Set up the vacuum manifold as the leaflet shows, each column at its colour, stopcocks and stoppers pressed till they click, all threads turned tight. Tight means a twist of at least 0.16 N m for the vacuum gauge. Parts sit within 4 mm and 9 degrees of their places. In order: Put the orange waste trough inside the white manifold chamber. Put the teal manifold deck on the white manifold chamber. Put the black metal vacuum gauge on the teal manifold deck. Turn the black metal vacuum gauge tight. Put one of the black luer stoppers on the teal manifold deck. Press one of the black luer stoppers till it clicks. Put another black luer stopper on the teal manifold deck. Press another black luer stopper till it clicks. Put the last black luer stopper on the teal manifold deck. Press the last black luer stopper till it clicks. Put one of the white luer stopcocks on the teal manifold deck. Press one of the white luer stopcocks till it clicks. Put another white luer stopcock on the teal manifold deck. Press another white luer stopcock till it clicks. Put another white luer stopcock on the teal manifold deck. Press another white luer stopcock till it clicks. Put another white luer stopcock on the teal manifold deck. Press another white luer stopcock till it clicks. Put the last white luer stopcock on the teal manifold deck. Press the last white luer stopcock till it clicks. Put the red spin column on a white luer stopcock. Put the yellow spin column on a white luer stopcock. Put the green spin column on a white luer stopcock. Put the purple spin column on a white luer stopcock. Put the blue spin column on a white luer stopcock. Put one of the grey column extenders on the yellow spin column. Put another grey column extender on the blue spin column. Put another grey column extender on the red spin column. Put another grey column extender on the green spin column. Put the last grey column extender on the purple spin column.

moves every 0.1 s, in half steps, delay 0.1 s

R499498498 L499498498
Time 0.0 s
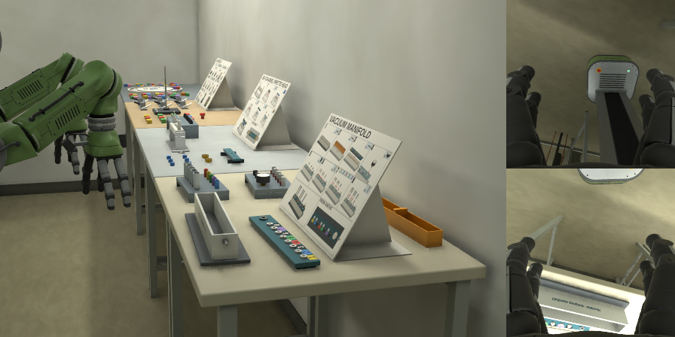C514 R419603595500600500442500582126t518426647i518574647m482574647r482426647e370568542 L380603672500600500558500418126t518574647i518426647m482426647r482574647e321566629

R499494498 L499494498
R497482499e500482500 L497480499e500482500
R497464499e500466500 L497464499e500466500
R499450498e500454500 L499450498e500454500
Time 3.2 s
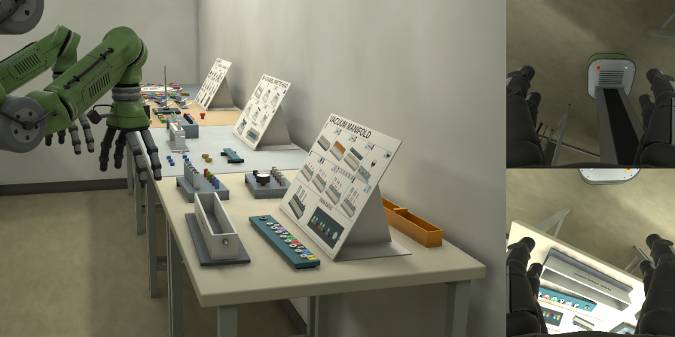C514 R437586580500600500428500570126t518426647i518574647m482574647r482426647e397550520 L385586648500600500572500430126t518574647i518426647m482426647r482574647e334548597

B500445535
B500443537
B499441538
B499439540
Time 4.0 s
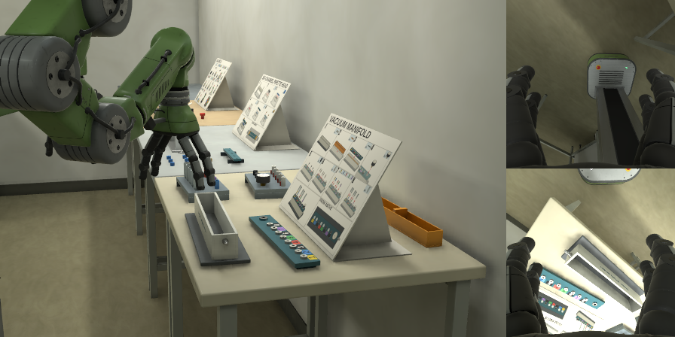C514 R465586566500600500414500551126t518426647i518574647m482574647r482426647e439550499 L398585620500600500586500449126t518574647i518426647m482426647r482574647e360548559

B499432544
B499431545
B500431545
B500431545
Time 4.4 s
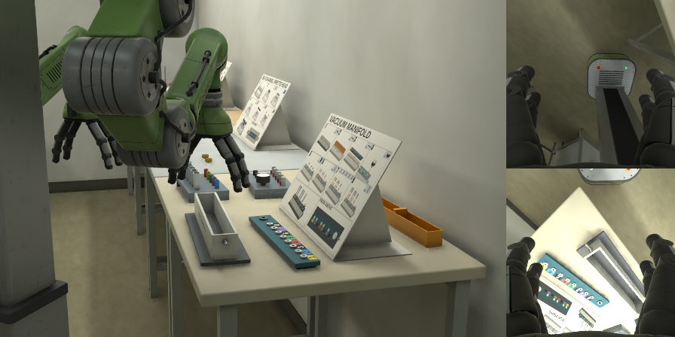C514 R482586561500600500408500539126t518426647i518574647m482574647r482426647e464550491 L408586605500600500592500461126t518574647i518426647m482426647r482574647e378548540

B500431545
B500431545
B500432545
B499432544
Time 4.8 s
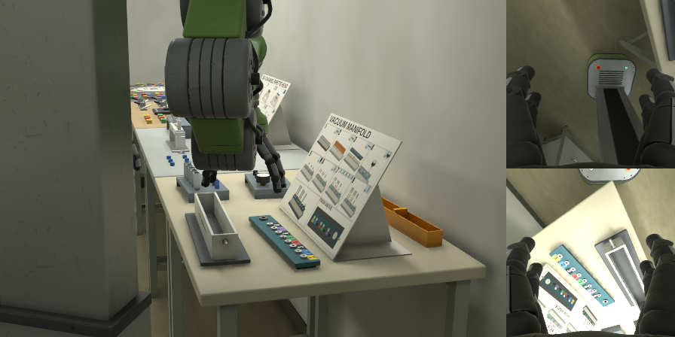C514 R499586558500600500404500527126t518426647i518574647m482574647r482426647e492550487 L420585592500600500596500474126t518574647i518426647m482426647r482574647e400548524

B499433544
B500434543
B500436542
B499437541
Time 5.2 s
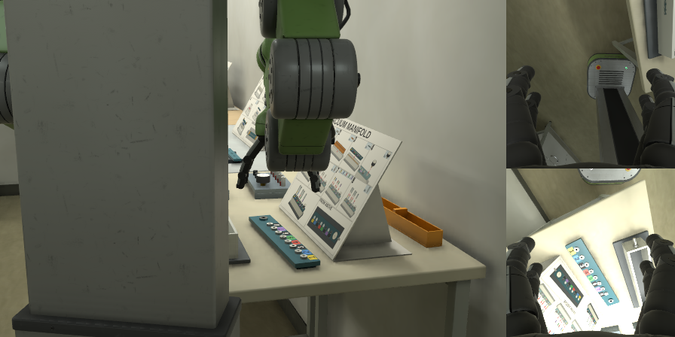C514 R517586558500600500401500514126t518426647i518574647m482574647r482426647e519550486 L434585581500600500599500487126t518574647i518426647m482426647r482574647e422548511

B499439540
B500440539
B500442537
B499445536
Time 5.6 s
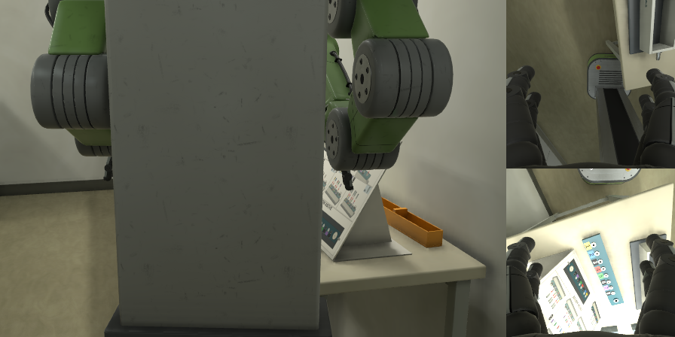C514 R532586560500600500400500502126t518426647i518574647m482574647r482426647e543550489 L447585573500600500600500498126t518574647i518426647m482426647r482574647e445548501

B499448535
B499450533
B499453531
B499456529
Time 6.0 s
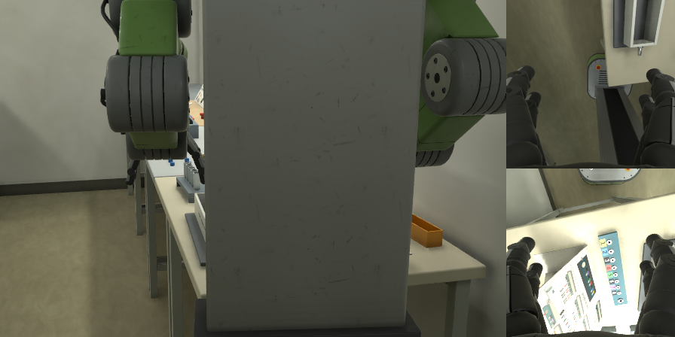C514 R546586563500600500400500491126t518426647i518574647m482574647r482426647e564550493 L459585567500600500600500509126t518574647i518426647m482426647r482574647e465548495

B499459527
B499462524
B499466522
B499469520
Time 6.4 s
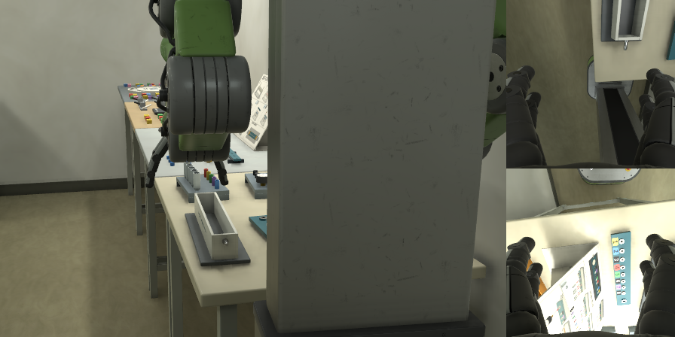C514 R556586566500600500401500484126t518426647i518574647m482574647r482426647e580550498 L469585564500600500599500517126t518574647i518426647m482426647r482574647e481548492

B500472518
B500476516
B499480513
B499484510
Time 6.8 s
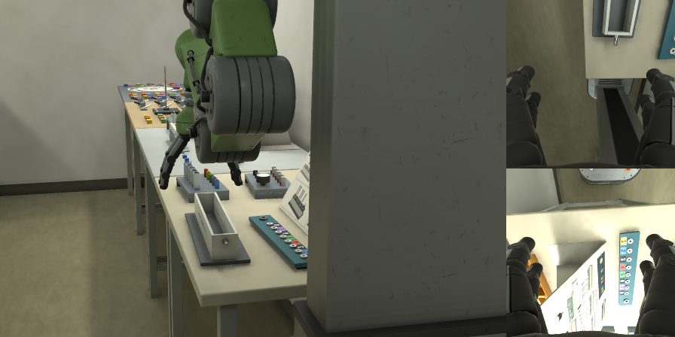C514 R562586569500600500402500478126t518426647i518574647m482574647r482426647e590550503 L476585562500600500598500522126t518574647i518426647m482426647r482574647e492548491

B500488508
B500492506
B500496503
hold
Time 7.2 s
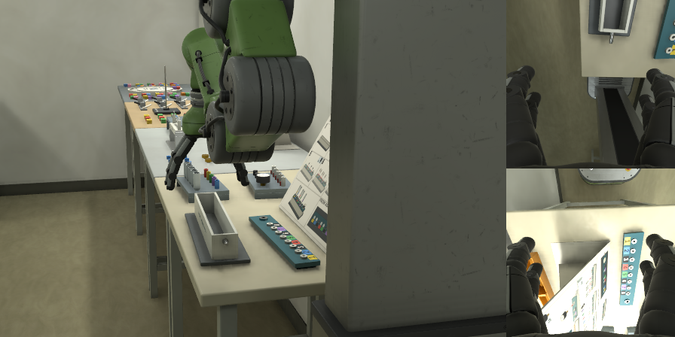C514 R564586570500600500403500476126t518426647i518574647m482574647r482426647e595550505 L478585561500600500597500524126t518574647i518426647m482426647r482574647e497548491

hold
Rt500503500i500498500m500498500r500502500
Rt500508500i500492500m500492500r500508500
Rt500512500i500488500m500488500r500512500
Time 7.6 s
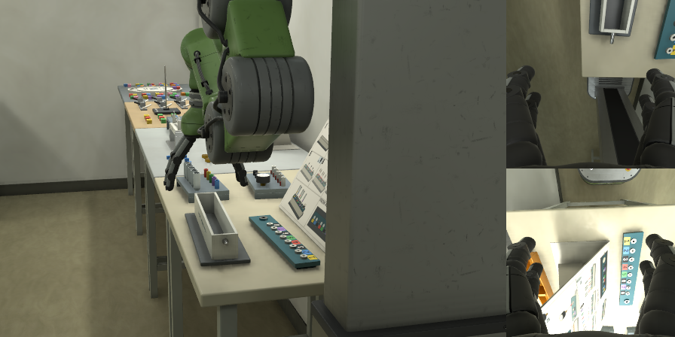C514 R564586570500600500403500476126t518428647i518572647m482572647r482428647e595550505 L478586561500600500597500524126t518574647i518426647m482426647r482574647e497548491

Rt500511500i500489500m500489500r500511500
Rt500508500i500489500m500489500r500511500
Rt500506500i500489500m500489500r500511500
Rt500504500i500489500m500489500r500511500
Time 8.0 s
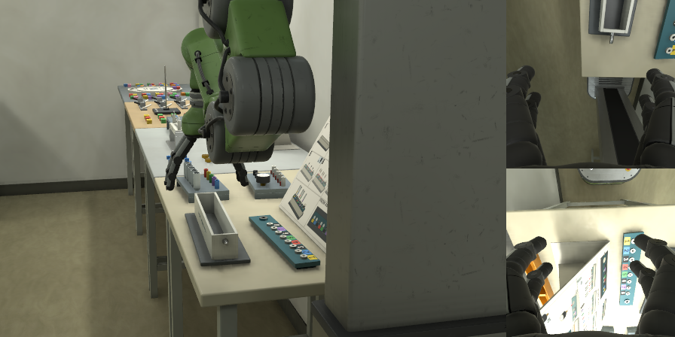C514 R564586570500600500403500476101t518441647i518558647m482558647r482442647e595550505 L478586561500600500597500524126t518574647i518426647m482426647r482574647e497548491

Rt500505500i500489500m500489500r500511500
Rt500507500i500489500m500489500r500511500
Rt500508500i500489500m500489500r500511500
Rt500509500i500489500m500489500r500511500
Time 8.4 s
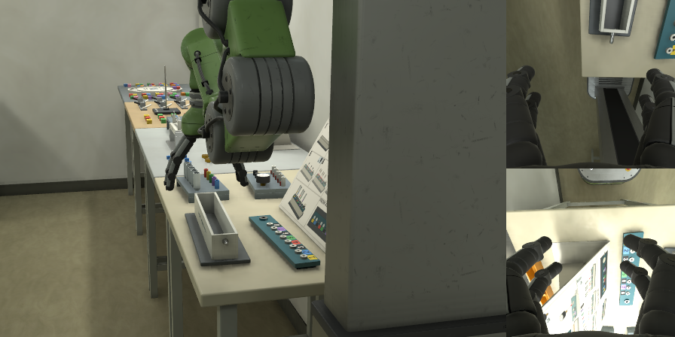C514 R564586570500600500403500476081t518448647i518545647m482545647r482455647e595550505 L478586561500600500597500524126t518574647i518426647m482426647r482574647e497548491

Rt500509500i500488500m500488500r500512500
Rt500509500i500488500m500488500r500512500
Rt500508500i500488500m500488500r500512500
Rt500510500i500488500m500488500r500512500
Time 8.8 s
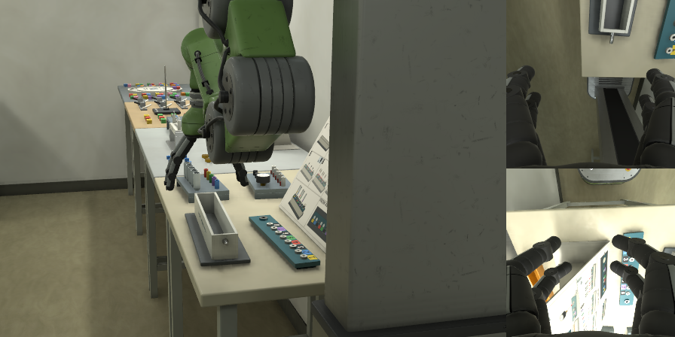C514 R564586570500600500403500476057t518459647i518532647m482532647r482468647e595550505 L478586561500600500597500524126t518574647i518426647m482426647r482574647e497548491

Rt500512499i500494499m500494499r500506499
Rt500512499i500494499m500494499r500506499
Rt500512500
Rt500510497i500482494m500482494r500518494
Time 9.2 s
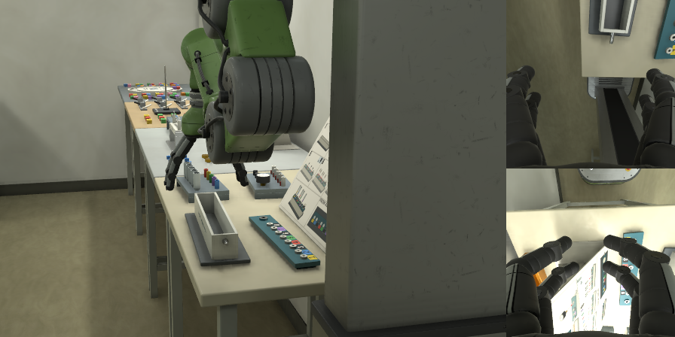C514 R564586570500600500403500476034t518472646i518523646m482523646r482477646e595550505 L478586561500600500597500524126t518574647i518426647m482426647r482574647e497548491

Rt500501500i500499500m500499500r500501500
Rt500501500i500500501m500500501r500500501
Ri500508503m500508503r500492503
R498498501t500502501
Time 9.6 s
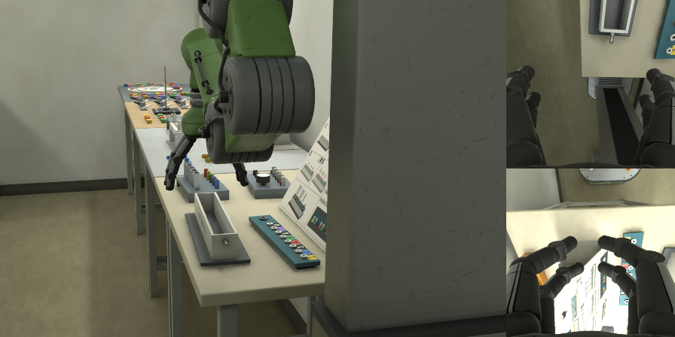C514 R564586570500600500403500476024t518477646i518518646m482518646r482482646e595550505 L478586561500600500597500524126t518574647i518426647m482426647r482574647e497548491

R488496512500494500500
R474492527500488500500
R460486547500482500500
R449480563500476500500
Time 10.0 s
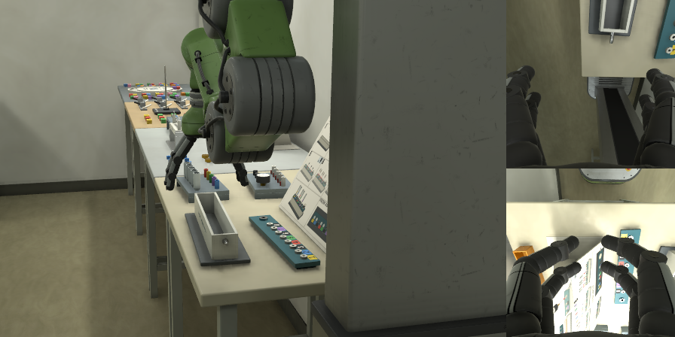C514 R560585574500600500404500471026t518479647i518521647m482521647r482479647e593549509 L478585561500600500597500524126t518574647i518426647m482426647r482574647e497548491

R443476576501470502500
R441474584503466501500
R444472589503462501500
R449470591501458502500
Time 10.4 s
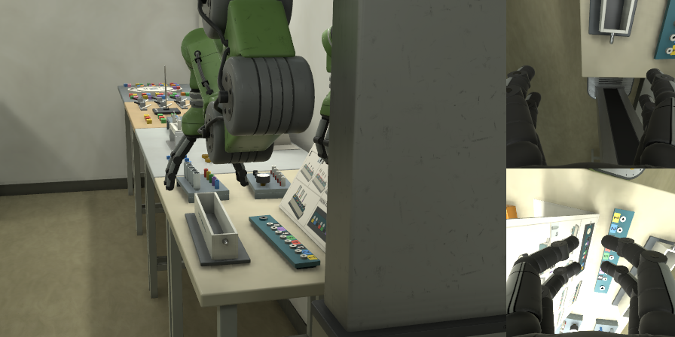C514 R548580591501600499414500450026t518479647i518521647m482521647r482479647e584544525 L478586561500600500597500524126t518574647i518426647m482426647r482574647e497548491

R461466595502454503500
R474464597504450502500
R494462599504444502500
R515460598503440501500
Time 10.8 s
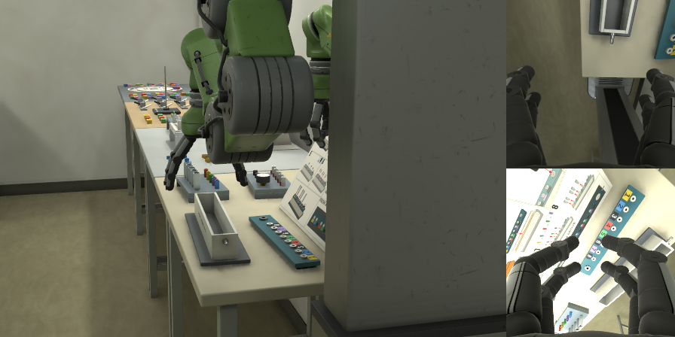C514 R540573612501600499437499423026t518479647i518521647m482521647r482479647e574535545 L478586561500600500597500524126t518574647i518426647m482426647r482574647e497548491

R538460591503440501500
R560460581502442503500
R579462567502444503500
R591468555503448501500e536470537
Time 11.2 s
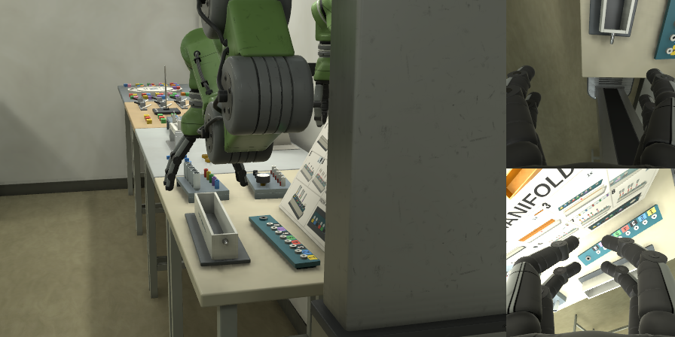C514 R548565631500600499475499403026t518479647i518521647m482521647r482479647e574523560 L478586561500600500597500524126t518574647i518426647m482426647r482574647e497548490

R600480543503454501500e540490532
R602492535503458501500e545500524
R597512526502464499500e542506517
R586534519502470499500
